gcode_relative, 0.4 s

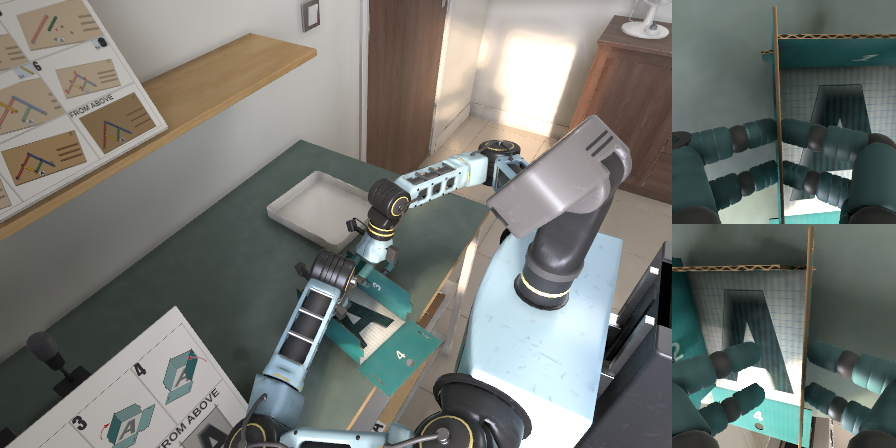R 382 -143 857, 8 28 -96, -25 -92 -29, 29, tips 19 -22 109, 19 23 109, -19 23 109, -19 -23 109. L 422 -16 849, 24 -15 -96, -30 -95 8, 0, tips 19 2 107, 19 -10 107, -19 -10 107, -19 3 107. Base. Camera 82 463 1658, 39 -63 -67, -86 -50 -3

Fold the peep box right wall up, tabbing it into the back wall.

T1 G91 G1 X1.4 Y4.9 Z0.2 A0.0 B0.0 C0.0 S28.2
T1 M100 (middle) 0.0 -0.1 -1.0
T2 G91 G1 X0.0 Y0.0 Z0.0 A0.0 B0.0 C0.0 S0.5
